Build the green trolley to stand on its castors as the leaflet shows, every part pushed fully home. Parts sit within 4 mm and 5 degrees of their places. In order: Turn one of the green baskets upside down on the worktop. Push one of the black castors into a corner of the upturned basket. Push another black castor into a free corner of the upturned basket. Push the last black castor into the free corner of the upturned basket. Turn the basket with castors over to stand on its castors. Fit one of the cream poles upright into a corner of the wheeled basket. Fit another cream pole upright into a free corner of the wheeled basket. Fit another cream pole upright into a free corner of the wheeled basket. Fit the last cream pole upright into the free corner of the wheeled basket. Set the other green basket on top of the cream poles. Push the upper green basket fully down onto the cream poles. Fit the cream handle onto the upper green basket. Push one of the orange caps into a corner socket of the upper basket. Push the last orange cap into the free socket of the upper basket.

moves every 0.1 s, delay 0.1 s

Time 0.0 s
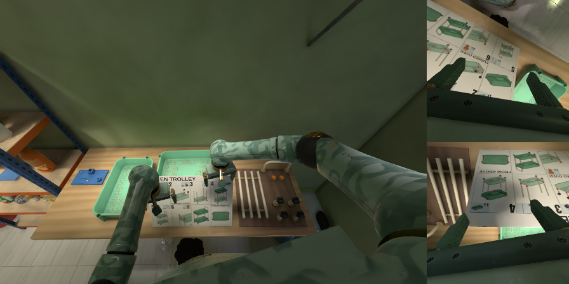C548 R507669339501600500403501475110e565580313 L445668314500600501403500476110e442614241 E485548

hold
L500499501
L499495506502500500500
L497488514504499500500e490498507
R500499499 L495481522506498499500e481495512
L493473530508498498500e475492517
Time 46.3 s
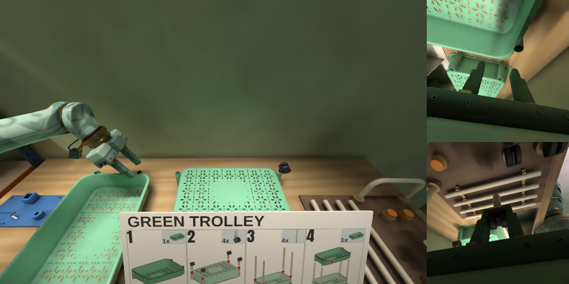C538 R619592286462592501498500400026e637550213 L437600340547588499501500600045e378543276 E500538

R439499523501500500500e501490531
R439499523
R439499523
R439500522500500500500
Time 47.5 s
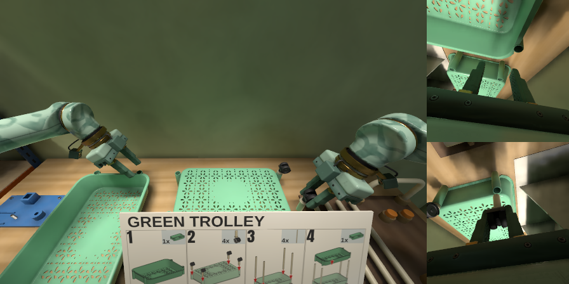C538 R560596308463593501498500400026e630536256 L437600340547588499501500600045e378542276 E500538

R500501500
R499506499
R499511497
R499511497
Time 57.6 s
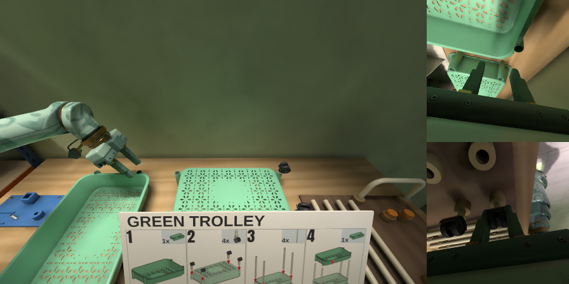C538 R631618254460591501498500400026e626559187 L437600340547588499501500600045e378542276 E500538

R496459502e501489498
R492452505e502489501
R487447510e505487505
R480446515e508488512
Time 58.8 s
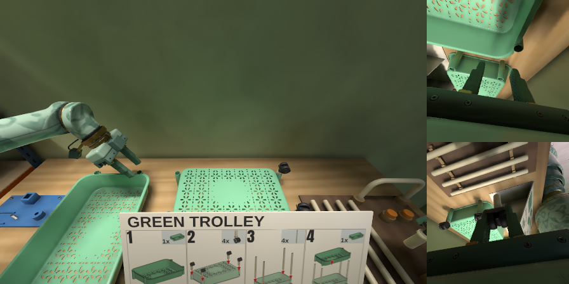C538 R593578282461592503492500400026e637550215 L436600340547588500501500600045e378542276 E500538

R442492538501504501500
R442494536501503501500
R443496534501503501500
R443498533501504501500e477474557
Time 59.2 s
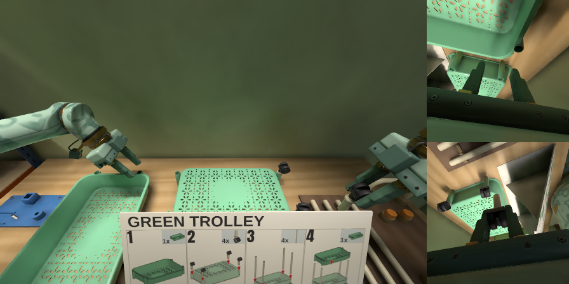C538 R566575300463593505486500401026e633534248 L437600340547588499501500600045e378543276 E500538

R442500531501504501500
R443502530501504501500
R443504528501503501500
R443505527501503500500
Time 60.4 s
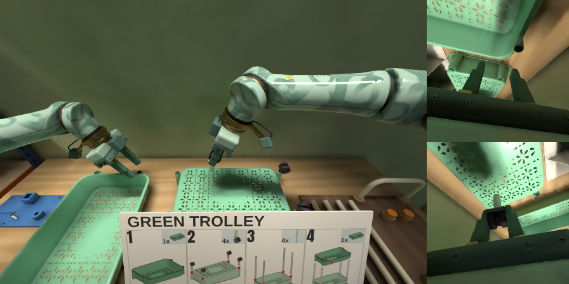C538 R497582333465593510472500404026e581525297 L437600340547588499501500600045e378542276 E500538

R447514524501503501500
R452521523
R464525518501502501500
R477525512
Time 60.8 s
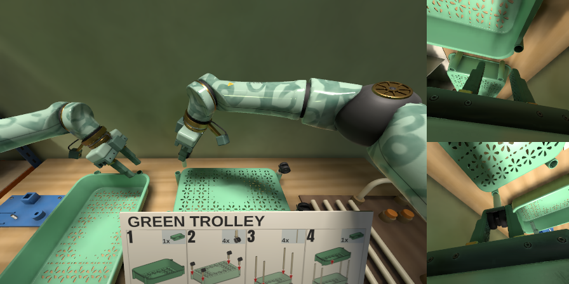C538 R475589344465593511469499405026e556532302 L437600340547588499501500600045e379542276 E500538

R490516506
R498506502
hold
hold
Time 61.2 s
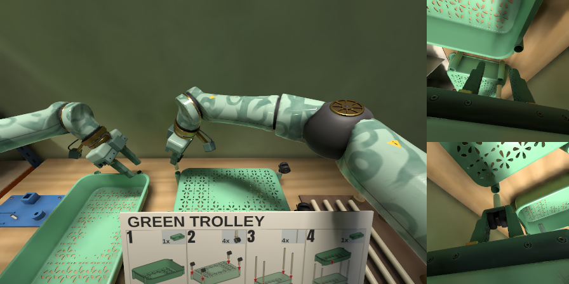C538 R469596347465593512468500405026e548537302 L437600340547588499501500600045e378542276 E500538

R500506500
R499512500
R499513500
R500509500
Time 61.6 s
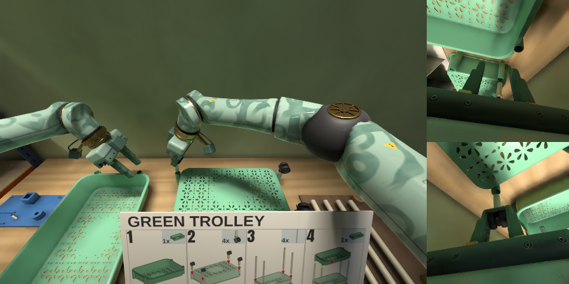C538 R469600347465593512468500405026e548539302 L437600340547588499501500600045e378542276 E500538

R500507500
R500506500
hold
R500501499
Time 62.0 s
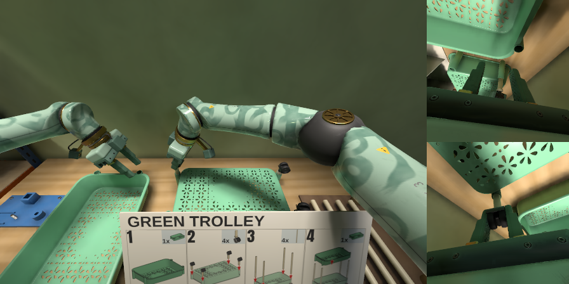C538 R468603348465593512468500405026e548541302 L437600340547588499501500600045e378542276 E500538

hold
hold
R501506499
R501512499
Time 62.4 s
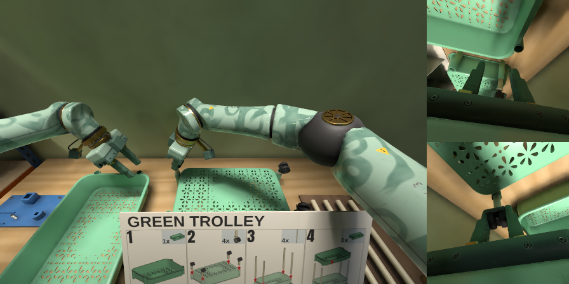C538 R469603347465593512468500405026e548541302 L437600340547588499501500600045e378542276 E500538

R500515500
R500514500
R500511500
R500508500
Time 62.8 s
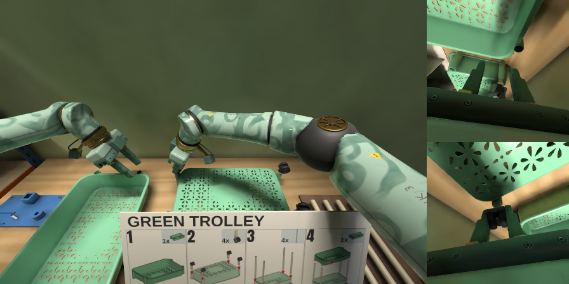C538 R469608348465593512468500405026e547544302 L437600340547588499501500600045e378543276 E500538

R500506500
R499506500
R498507500
R498509500
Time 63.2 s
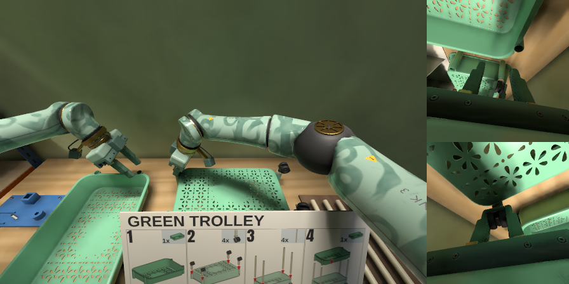C538 R468611348465593512468500405026e547546302 L436600340547588500501500600045e378543276 E500538

hold
hold
R499504500
R500500500500500499526
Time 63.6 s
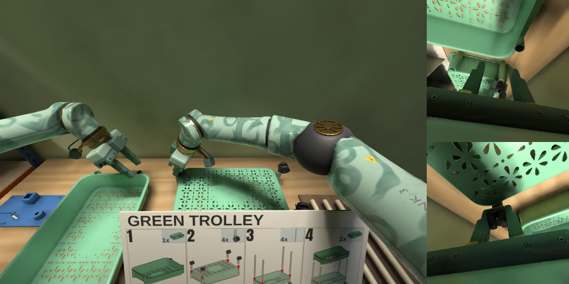C538 R468611348465593512468500405026e547546302 L436600340547588499501500600045e378543276 E500538

R501499499
R500497499
hold
R501496500
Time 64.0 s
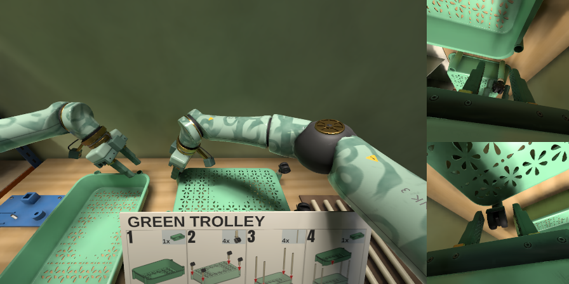C538 R469610347465593512468501405052e547545302 L437600340547588499501500600045e378542276 E500538

R503485499
R506472497500500500503
R515465494500499500500
R527466490
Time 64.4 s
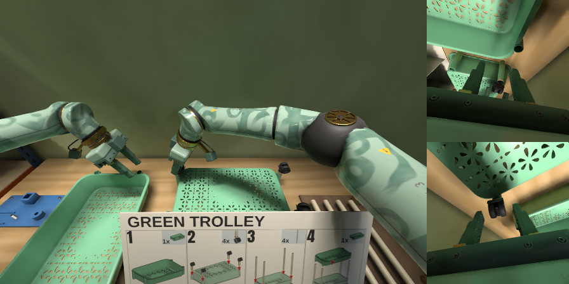C538 R470602347465593512468501405055e549541302 L437600340547588499501500600045e379542276 E500538

R541478487500498500500
R551492485499497500500
R556499485499496500500
R557501486499496500500e556495488
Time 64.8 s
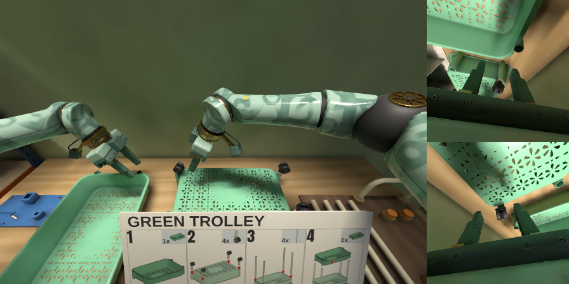C538 R488595341465593512471501404055e568534302 L437600340547588499501500600045e378543276 E500538

R558502487499497500500e554496484
R558502487500497500500
R558502487499497500500
R558502486499496500500
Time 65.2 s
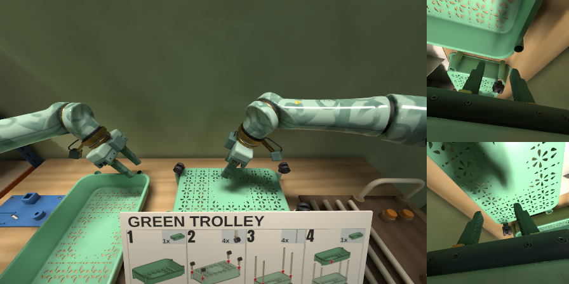C538 R513596336463592511475501403055e592533295 L437600340547588499501500600045e379543276 E500538

R557502484499496500500
R557502482499497500500
R557502480499497500500
R558502478500496500500
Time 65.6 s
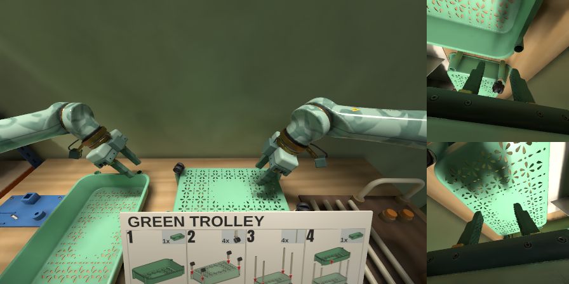C538 R540596328462592508481501402055e616535278 L437600340547588499501500600045e378543276 E500538

R558502476500496500500
R558502473499497500500e532504453
R557502470499497500500e528505450
R557501468499497500500e525509446
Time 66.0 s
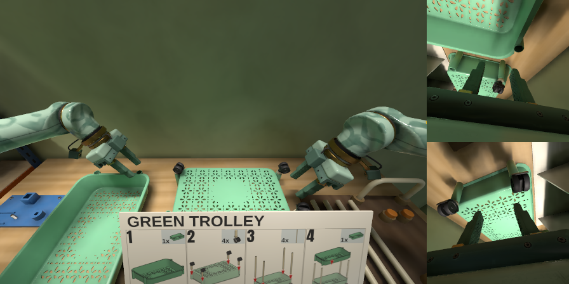C538 R561596318461592507485501401055e627536262 L436600340547588499501500600045e378542276 E500538

R558501466499496500500
R558502464
R558502462499497499500
R557502462499496499500
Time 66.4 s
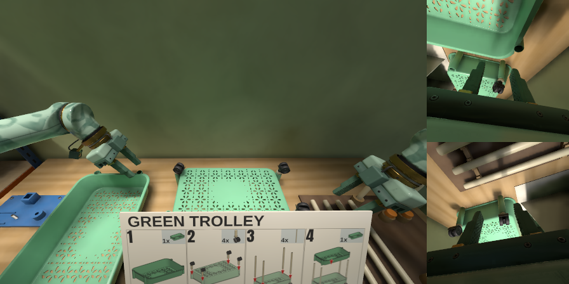C538 R585597303460592505489501401055e636542238 L436600340547588499501500600045e378543276 E500538

R557502461500496500500
R557502461499496500500
R558502462499497500500e494512460
R557504465499497500500e495508469
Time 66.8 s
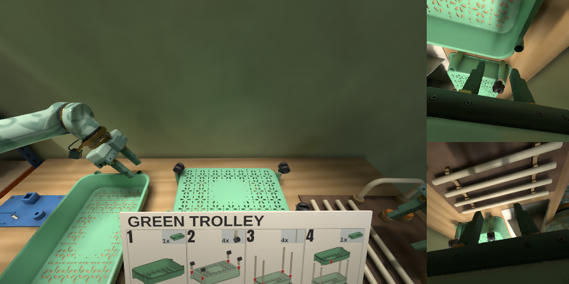C538 R610598287460592503495501400055e637548215 L436600340547588499501500600045e378543276 E500538

R554509469e495503477
R549514473499498499500e497500485
R540517480
R529517486
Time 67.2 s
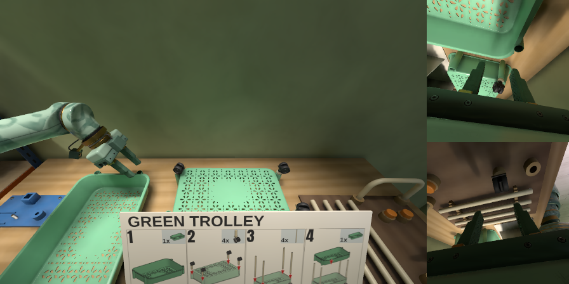C538 R631602275459591502497501400055e635551204 L436600340547588499501500600045e378543276 E500538

R516511492
R506504497
hold
hold
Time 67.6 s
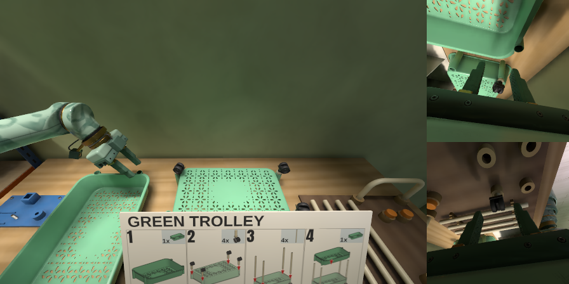C538 R637606272460592502498501400055e634550204 L437600340547588499501500600045e378543276 E500538

R496509500500500500500
R493518500
R491521500
R491520500
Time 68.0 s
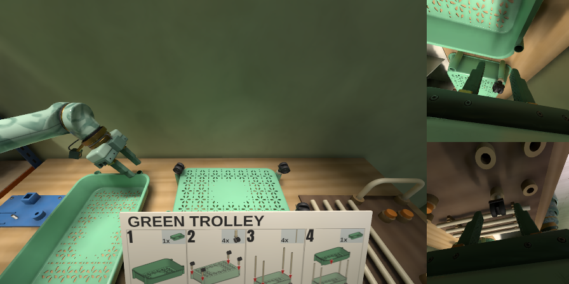C538 R635611272460592501498500400055e634551204 L436600340547588499501500600045e378543276 E500538

R492518499
R494514499
R496508499
hold
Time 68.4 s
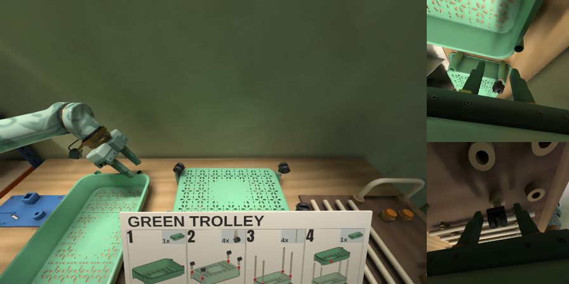C538 R632618272460592501498500400055e634552204 L437600340547588499501500600045e378543276 E500538

hold
R500499500500500500460
R500499500500500500460
R500500500500500500462
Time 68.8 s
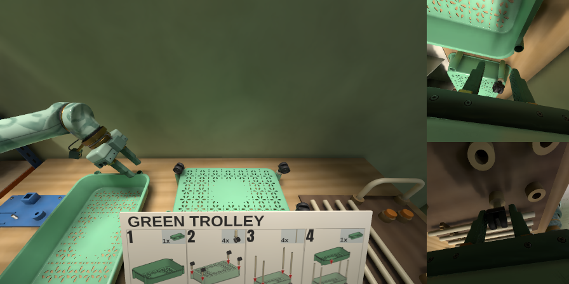C538 R632618272460592501498501400027e634552204 L437600340547588499501500600045e378543276 E500538

Re499504499
hold
hold
hold
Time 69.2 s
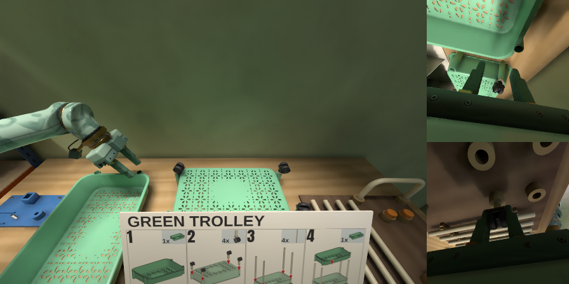C538 R632618272460592501498500400026e634552204 L437600340547588499501500600045e378542276 E500538

hold
Re498510499
Re497517498
R501499499e496520498
Re495520497
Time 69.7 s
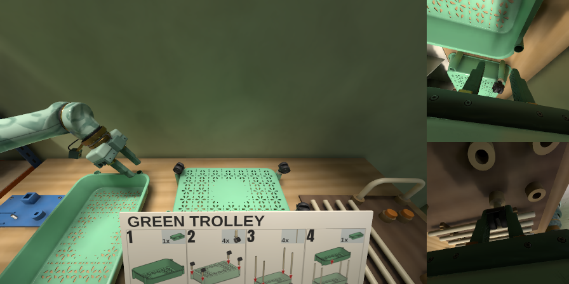C538 R632618272460592501498500400026e633558203 L437600340547588499501500600045e378542276 E500538

Re496517500
Re497513501
hold
hold
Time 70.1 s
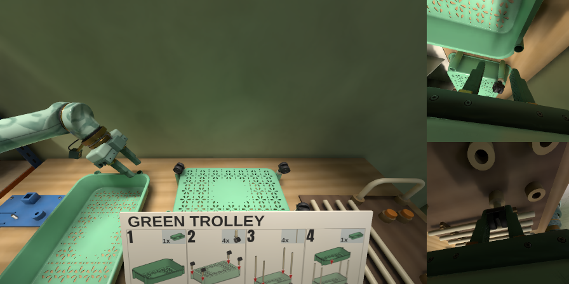C538 R632618272459591502498501400026e632563203 L437600340547588499501500600045e379543276 E500538

hold
R500487500
R500473500
R496461500
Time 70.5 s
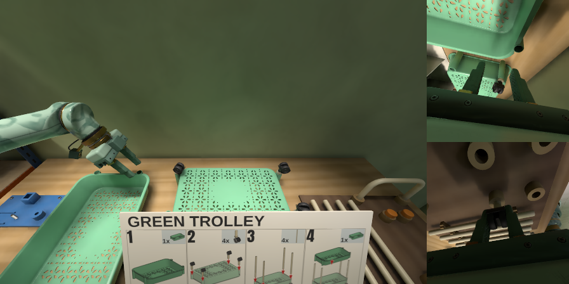C538 R631616272459591502498501400026e632563202 L436600340547588499501500600045e378542276 E500538

R491453502e503489502
R486447506e505488509
R480445510500498501500e506488513
R465453514500496501500
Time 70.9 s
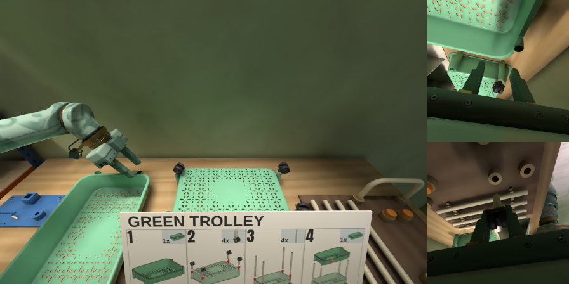C538 R627594274460592502498501400026e634557205 L437600340547588499501500600045e378543276 E500538

R452462518500494500500
R443474520500493500500
R439483522500492500500
R438488522500492501500
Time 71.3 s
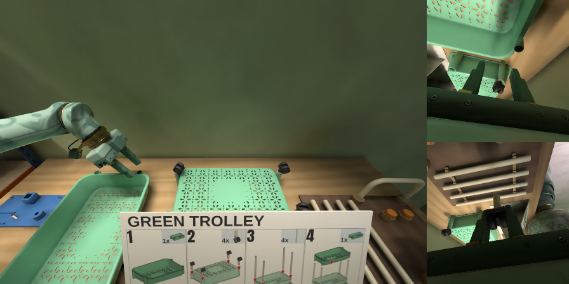C538 R610581281461592499505501400026e636553213 L437600340547588499501500600045e378543276 E500538

R438489521500492501500
R437489520501492501500
R437491519501492501500e492464547
R437493517501492501500e488463548
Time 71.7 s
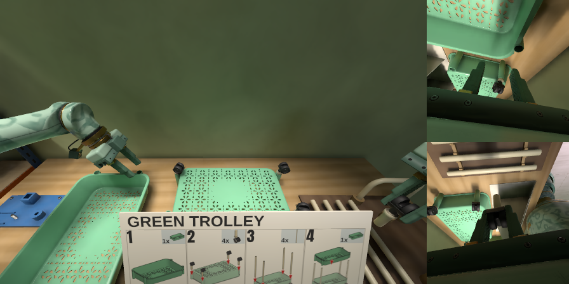C538 R584576290463592493517500402026e637541231 L437600340547588499501500600045e378542276 E500538

R437495516501492501500e482464550
R437498514500492501500
R437500513500492501500
R438503511501493501500
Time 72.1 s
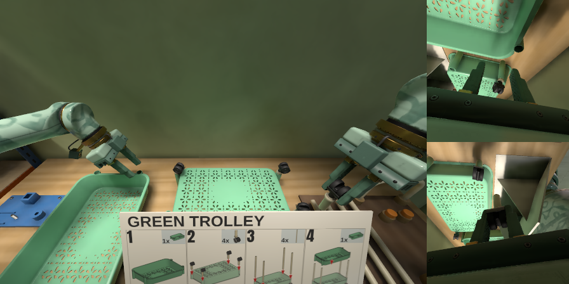C538 R554574298465593488531500405026e626523260 L437600340547588499501500600045e378542276 E500538

R438505508501493501500
R437507507500492501500e456487547
R437508506500492501500
R437510505501492501500
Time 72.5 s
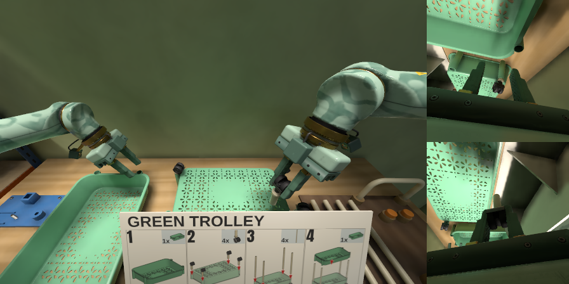C538 R532576302466593485541500409026e613519276 L436600340547588499501500600045e378542276 E500538

R438511504501492501500
R438511503501492501500
R438511503500493501500
R437511504500493501500
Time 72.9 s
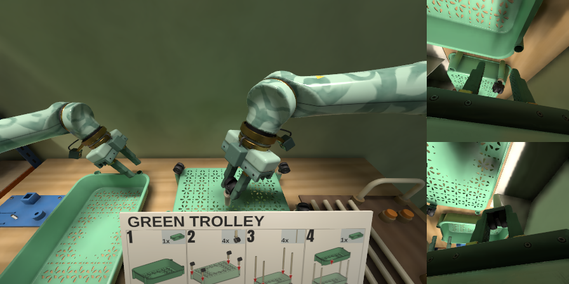C538 R502582305469593481553500415026e584519295 L437600340547588499501500600045e378542276 E500538

R438511505501492501500
R442515507501493501500
R448521507501495501500
R462526506
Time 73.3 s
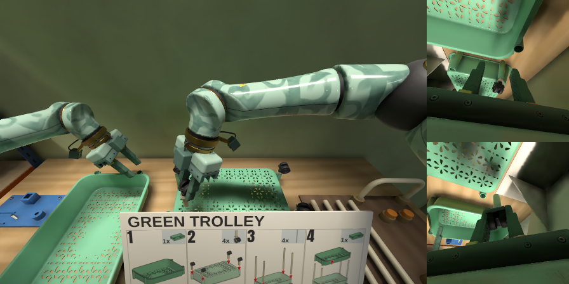C538 R480586307471593478561500421026e564523300 L437600340547588499501500600045e379543276 E500538

R476526504
R489517502
R496506501
R499500500500500500500
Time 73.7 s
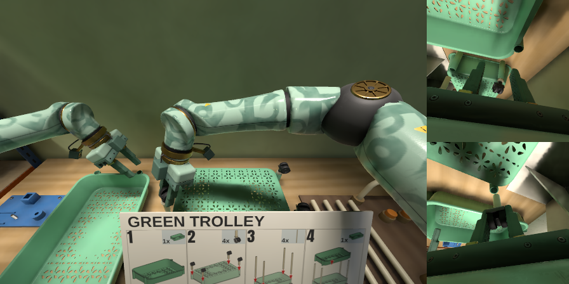C538 R468596309471593478562501422026e552530301 L437600340547588499501500600045e379542276 E500538

hold
hold
R500506500
R499512500
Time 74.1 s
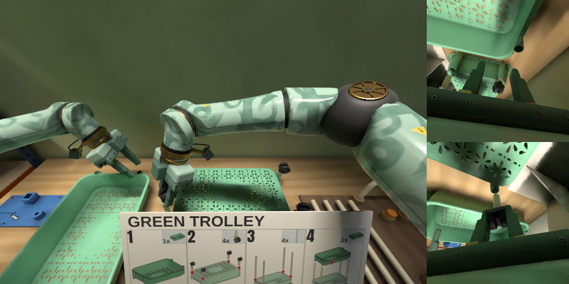C538 R468596309471593477563500422026e552530301 L437600340547588499501500600045e379543276 E500538

R499513500
R499510500
R500508499
R500506499
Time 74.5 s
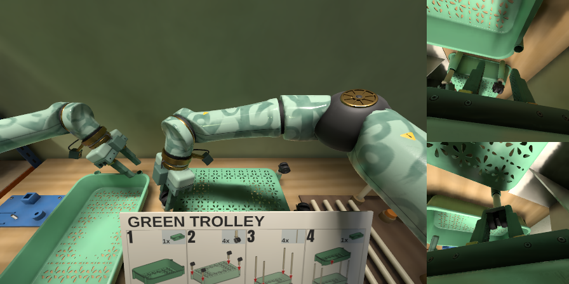C538 R468602310471593477563500422026e551534302 L437600340547588499501500600045e379543276 E500538

R500504500
hold
hold
hold
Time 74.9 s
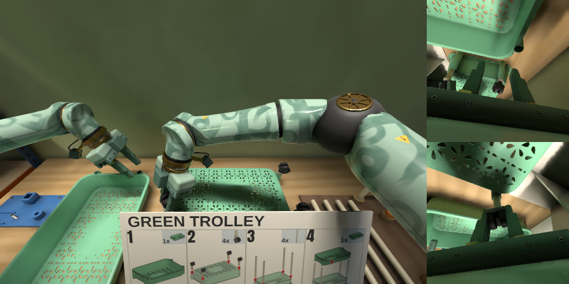C538 R468603310471593477563500422026e551534302 L437600340547588499501500600045e379543276 E500538

R501505500
R501512500
R500515499
R500514499
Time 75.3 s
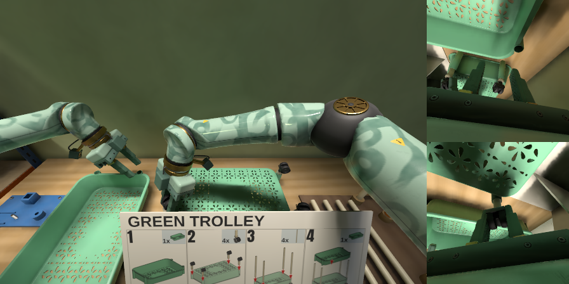C538 R468607310471593477563501422026e551536302 L437600340547588499501500600045e379543276 E500538

R500511499
R500508499
R500506499
R499506498
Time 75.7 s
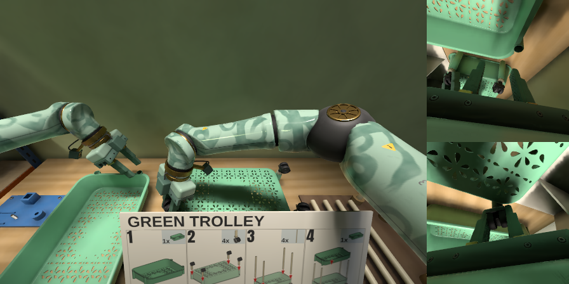C538 R468611310471593477563501422026e550539302 L437600340547588499501500600045e379543276 E500538

R499507498
R498509498
hold
hold
R500504498
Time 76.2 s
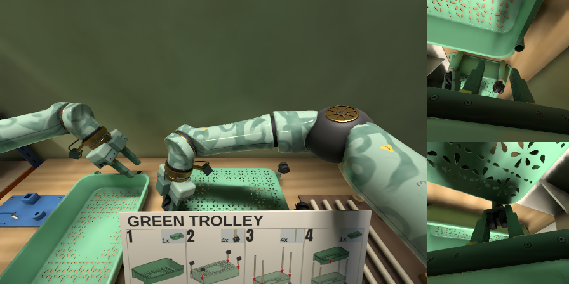C538 R467611310471593477562501422026e549539302 L436600340547588499501500600045e378543276 E500538

R500499499500500500526
R500498499
hold
hold
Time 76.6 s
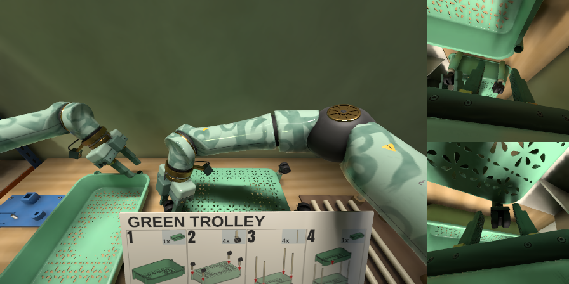C538 R468611310471593477562501422052e550539302 L437600340547588499501500600045e379542276 E500538

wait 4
R501499500
hold
hold
hold
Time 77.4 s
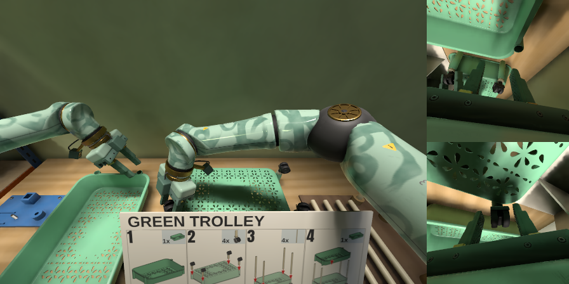C538 R468610310471593477562501422052e550539302 L437600340547588499501500600045e379543276 E500538

R502485501 L503501500500500500508
R505470503 L506502501
R514461506500501500500 L507502502
R523459509499503502500 L508503502
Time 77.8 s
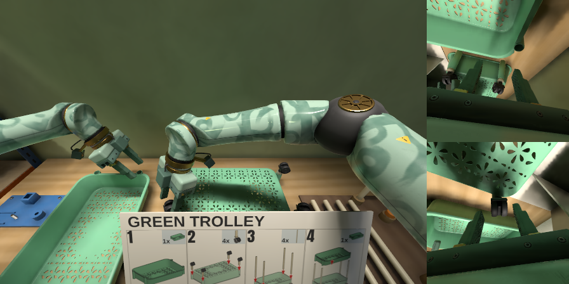C538 R469602311471593478562501422052e552535302 L438601341547588499501500600053e379543277 E500538

R537466514498506504500 L509504502
R549475517498509505500 L511504502
R556483519498511506500 L512504503
R557488520497511506500e558499487 L512504503
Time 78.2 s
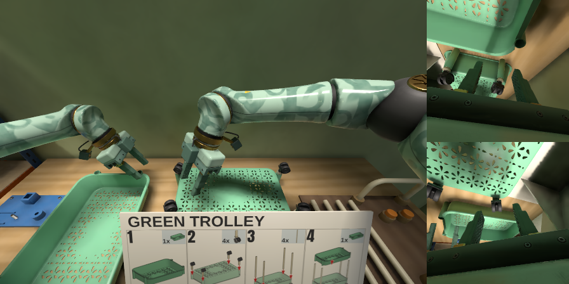C538 R487589317463591480553503416052e569528300 L442603342547588499501500600053e381544279 E500538

R558493520497510506500 L512505503
R559496520497511506500 L512505503
R559499519497511506500 L513505503500500501500
R559500520497511506500 L514505503
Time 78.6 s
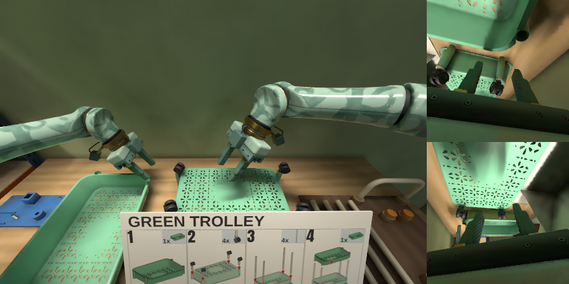C538 R515586327450585484537504407052e599530291 L448606344547588499501500600053e385545283 E500538

R558499520497511506500 L513506503
R558499521498511506500 L513506503
R558501520498511506500 L513505503
R557504520498510506500 L513505504
